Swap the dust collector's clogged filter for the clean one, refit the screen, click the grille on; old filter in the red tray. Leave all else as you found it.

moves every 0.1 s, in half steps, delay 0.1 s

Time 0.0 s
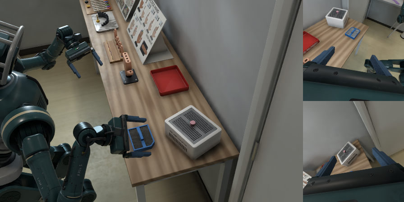C543 R488704423583546530512538408110e416740372 L420718538555558440422508438110e346742596

hold
R500496500 L500496500
R500486500e500486500 L500486500e500486500
R500472500e499472501 L500472500e499472499
R500460500e500460500 L500460500e500460500
R500450500e504452499 L500452500e504454502
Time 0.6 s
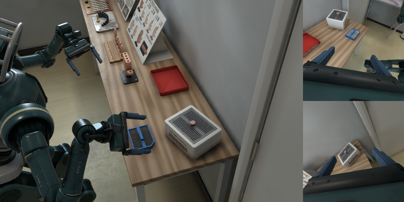C543 R488699423583546530512538408110e416736372 L420713538555558440422508438110e346739596

R500448500e506448498 L500448500e505452503
R500458500e501458499 L500458500e501458501
R500464500e500462500 L500462500e500462500
R500464500e500464500 L500462500e500464500
R500464500e499464501 L500464500e499464499
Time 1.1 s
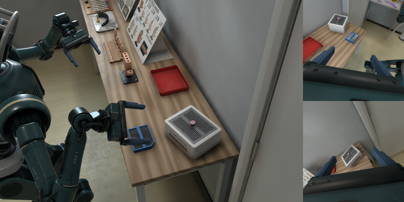C543 R488686423583546530512538408110e417722372 L420700538555558440422508438110e347725597

R500462500e499462501 L500462500e499462499
R500460500e500460500 L500460500e500458500
R500462500e500462500 L500462500e500460500
R500460500e500460500 L500462500e500460500
R500462500e497462500 L500462500e499462499
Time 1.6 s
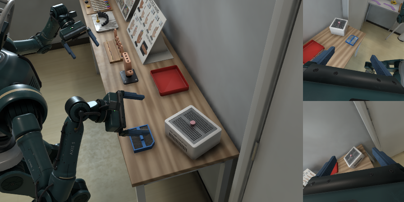C543 R488676423583546530512538408110e416713372 L420690538555558440422508438110e347716597

R500472500e493470501 L499472499e493466498
R500486500e494484502 L499484499e493480498
R500496500 L500496500
hold
hold
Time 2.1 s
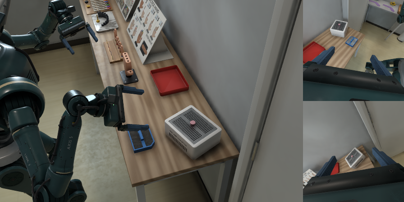C543 R488671423583546530512538408110e415707372 L419685538555558440422508438110e346710596

hold
hold
B503498495
B512492482
B524484466
B535476452
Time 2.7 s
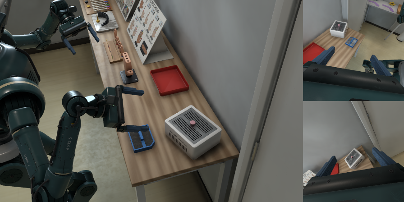C543 R488670420584546528510538408110e416707370 L423685536554558438421508439110e351710596

B541471441
B544468435
B545468434
B542470438
B536475448
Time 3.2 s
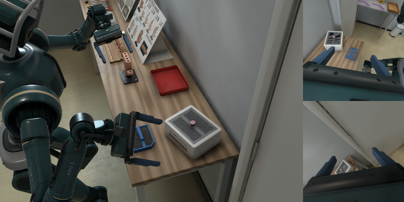C543 R500671382588546507487538409110e417707350 L465685510537558427408508460110e415710585

B527482461
B516489477
hold
hold
hold
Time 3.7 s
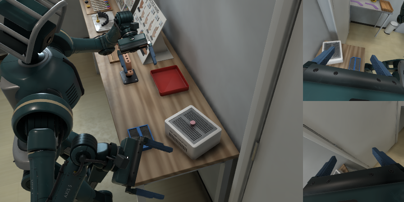C543 R502671365589546498478538410110e416707344 L480685496529558424405508470110e432709578

hold
hold
hold
hold
R508518503
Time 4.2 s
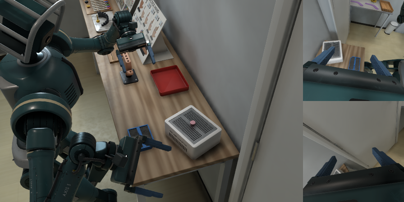C543 R502671366589546498478538410110e416707344 L480685497529558424405508470110e432709578

R516538509
R526562517
R534578526500500500493
R538586536
R537584545499498501484
